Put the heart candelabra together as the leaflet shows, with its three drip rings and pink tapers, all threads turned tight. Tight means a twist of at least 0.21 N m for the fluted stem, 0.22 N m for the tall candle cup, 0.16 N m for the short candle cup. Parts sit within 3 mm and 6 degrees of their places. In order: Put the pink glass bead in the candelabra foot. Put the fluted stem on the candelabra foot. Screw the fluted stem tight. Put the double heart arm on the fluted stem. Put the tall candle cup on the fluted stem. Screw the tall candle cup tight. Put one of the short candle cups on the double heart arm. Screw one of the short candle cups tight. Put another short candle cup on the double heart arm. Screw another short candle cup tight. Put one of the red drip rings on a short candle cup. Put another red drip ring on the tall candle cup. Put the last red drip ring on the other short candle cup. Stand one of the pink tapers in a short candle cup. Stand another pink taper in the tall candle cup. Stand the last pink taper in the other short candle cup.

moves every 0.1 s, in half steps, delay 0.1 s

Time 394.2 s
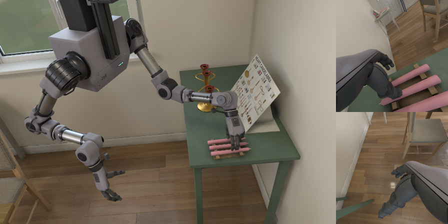C538 R420740429558576530482548414096t515488623i526605624m505606625r484606622l460602603e328681482 L554738480499600500485500599066t515494624i524413625m505413626r489460566l473463560e480686536

hold
L500500500
hold
hold
hold
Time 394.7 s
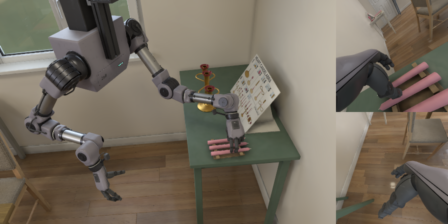C538 R420740429558576530482548414096t515488623i526605624m505606625r484606622l460602603e328681482 L553740479500600500492500600066t515494624i524413625m505413626r489460566l473463560e481685535

L502514499t500497500i500502500m500503500
L502530499t500493500i499506500m500506500
L500538500t500490500i499509500m500509500
L500540500t500489500i499511500m500510500
L500534500499500498500t500489500i499511500m500511500
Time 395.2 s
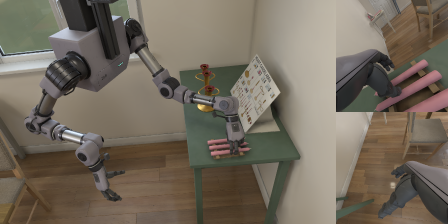C538 R420740429558576530482548414096t515488623i526605624m505606625r484606622l460602603e328681482 L554745479499600500491500600054t515488624i524419625m505419626r489460566l473463560e482684535

L500526500t500490500i499507500m500506500
L498516501t500498500i500505500m500506500
Lt500498500i500503500m500504500
Lm500502499
Lt501494499i500504499m500503499r500500498l500500498
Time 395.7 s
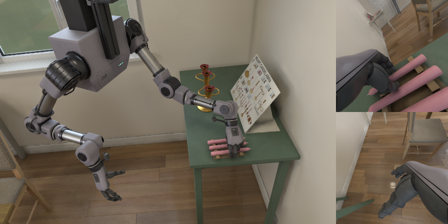C538 R420740429558576530482548414096t515488623i526605624m505606625r484606622l460602603e328681482 L553751479500600500491500600031t515477624i522431625m505431626r489460566l473463560e483683535

Lt501490498i500506499m500505498r500500497l500500497
Lt500499500i500503500m500503500r500500501l500500501
Lt499499501i500503501m500503501r500500502l500500502
Lt499500501i500503500m500503501
Lt500497500i500505500m500504500
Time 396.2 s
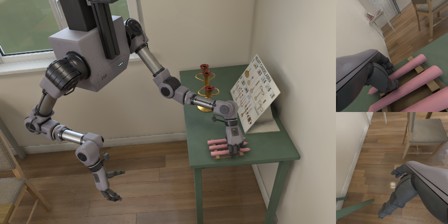C538 R420740429558576530482548414096t515488623i526605624m505606625r484606622l460602603e328681482 L553751479500600500491500600022t515472624i522436625m505435625r489460566l473463559e483683535

Lt500496500i500505500m500505500
Lt500501500i500499500m500505500
Lt500497499i500502499m500501499
Lt501489497i500505498m500503498r500500498l500500498
Lt502481494i499509497m500506496r500500497
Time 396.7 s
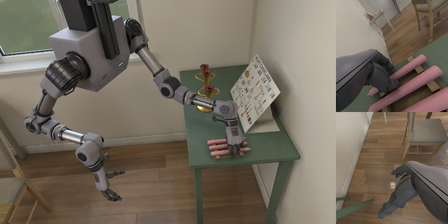C538 R420740429558576530482548414096t515488623i526605624m505606625r484606622l460602603e328681482 L553751479500600500491500600017t515471624i522439625m505439625r489460566l473463560e483683535

L503498501t502480494i499510497m500508496r500500497l500500497
L503484501m500509496r500500497
L502466503500498500500t502482494r500500497l500500498
L506446513502494499500i499511496r500500497l500500498
L514432524504490495500r500500497l500500498
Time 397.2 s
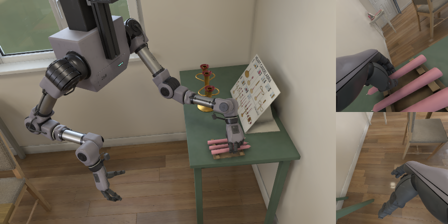C538 R420740429558576530482548414096t515488623i526605624m505606625r484606622l460602603e328681482 L554746479500600500490500600014t515468624i522439625m505440625r489460561l473463556e482684535

L523428542507484493500
L529426558509478489500r500499497l500499498
L529432569511474488500
L529434577510470486500
L529440577507470486500r500499499l500499498
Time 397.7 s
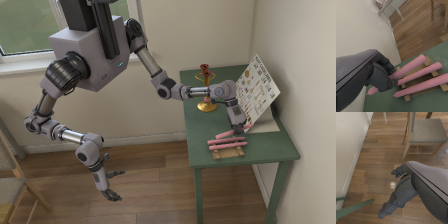C538 R420740429558575531482548414096t515488623i526605624m505606625r484606622l460602603e328681482 L560727494509599508472495596014t515468624i522440625m505440625r488459557l473462553e478689541

L529444579508470483500
L526446579507470481500
L525450582506470480500
L526452586507472478500m500508497r500499499l500499499
L524454587509474477500
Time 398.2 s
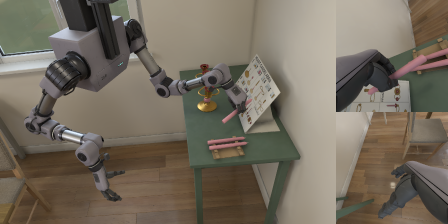C538 R420740429558575531482548414096t515488623i526605624m505606625r484606622l460602603e328681482 L568712516522596518445497584014t515468624i522440625m505440625r488458556l472461551e476693551

L523454590511474476500
L519456590512476475500
L515458588515480476500
L512458590515480476500
L508458593518480476500
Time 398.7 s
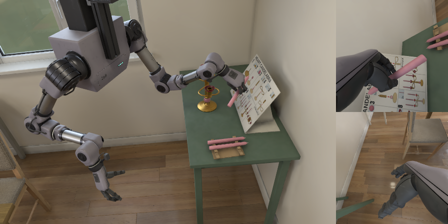C538 R420740429558575531482548414096t515488623i526605624m505606625r484606622l460602603e328681482 L573699541537586534428503570014t515468624i522440625m505440625r488457555l472460550e474696565

L504460593521482477500
L497460593524482479500
L491462592526482481500
L486464588528484484500
L481464587531484485500
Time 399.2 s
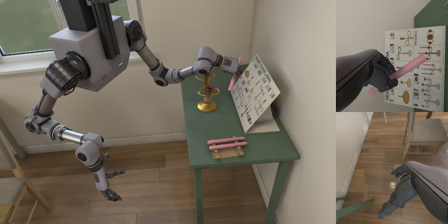C538 R420740429558575531482548414096t515488623i526605624m505606625r484606622l460602603e328681481 L573688567545569557418505558014t515468624i522440625m505440625r488457555l472460550e472695583

L476466583530482487500
L470470582531482489500
L466474575531482489500
L461474571532482491500
L453476570532480491500
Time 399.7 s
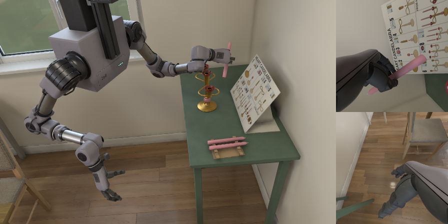C538 R420740429558575531482548414096t515488623i526605624m505606625r484606622l460602603e328681481 L565678589540545580411500545014t515468624i522440625m505440625r488457555l472460550e467691601

L447478569531480492500
L442484565531482492500
L439488560532484491500
L431496555531490489500
L428506547529496486500
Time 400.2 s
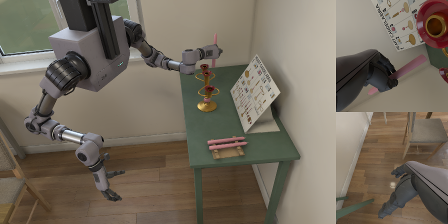C538 R420740429558575531482548414096t515488623i526605624m505606625r484606622l460602603e328681481 L549673607529516594405497530014t515468624i522440625m505440625r488457555l472460550e457683620

L438512536523502487500
L457514521514506493500
L478508510
hold
hold
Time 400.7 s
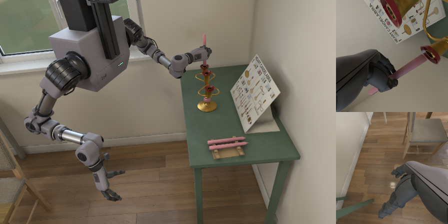C538 R420740429558575531482548414096t515488623i526605624m505606625r484606622l460602603e328681482 L537674613533499594406500533014t515468624i522440625m505440625r488457555l472460550e447668636

hold
L499510503
L498518504
L497514502498500501500
L498506501
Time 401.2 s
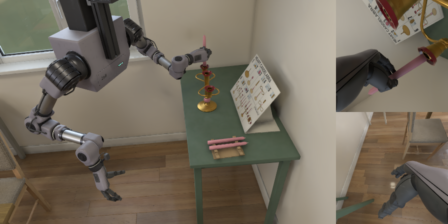C538 R420740429558576530482548414096t515488623i526605624m505606625r484606622l460602603e328681482 L536676614532500595405500532014t515468624i522440625m505440625r488457555l472460550e446669636

hold
hold
hold
L502502499
L502504499
L502508499
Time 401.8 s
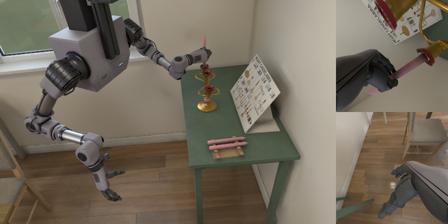C538 R420740429558576530482548414096t515488623i526605624m505606625r484606622l460602603e328681482 L537677614532501595405500532014t515468624i522440625m505440625r488457555l472460550e446670635

L502510499
L500512500
L500512500
L500512500
L500512500
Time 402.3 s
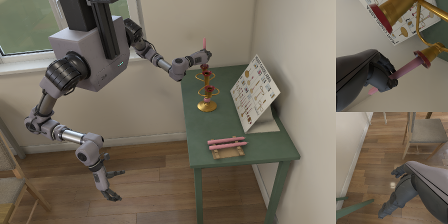C538 R420740429558576530482548414096t515488623i526605624m505606625r484606622l460602603e328681482 L537680613532501595405500532014t515468624i522440625m505440625r488457555l472460550e444673633

L500512500
L500510500
L500510500t503482494
L500512500
L500508500
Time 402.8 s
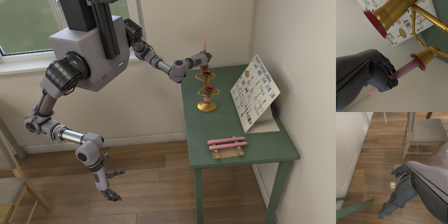C538 R420740429558576530482548414096t515488623i526605624m505606625r484606622l460602603e328681482 L537683613532501595405500532014t515468624i522440625m505440625r488457555l472460550e442675631

L500504500
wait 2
Lt502486496i499508498m500506498
Lt501495499i500503499m500502499
Lt500501500i500499500m500499500
hold
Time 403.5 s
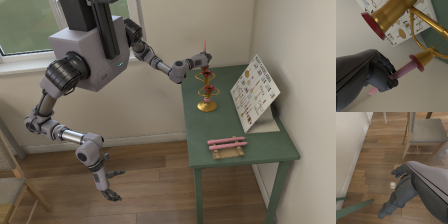C538 R420740429558576530482548414096t515488623i526605624m505606625r484606622l460602603e328681482 L537684613532501595405500532015t515469624i522439625m505439625r488457555l472460550e441676630

Li500499500m500499500
Lt500501500i500499500m500499500
Lt500503500i500497500m500497500
Lt500507500i501493500m500493500r500501503l500501503
Li501493500m500493500r500501505l500501504
Lt500503500r500501506l500501504
Lr500501506l500501505
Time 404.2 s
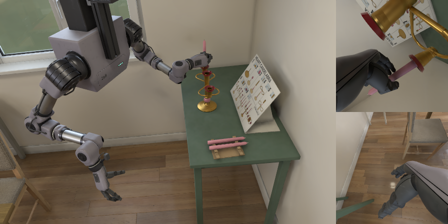C538 R420740429558576530482548414096t515488623i526605624m505606625r484606622l460602603e328681482 L537684613532501595405500532029t515476624i522432625m505432625r488458558l472461553e441676630

Lr500501505l500501504
Lr500501504l500501504
hold
L499500498
hold
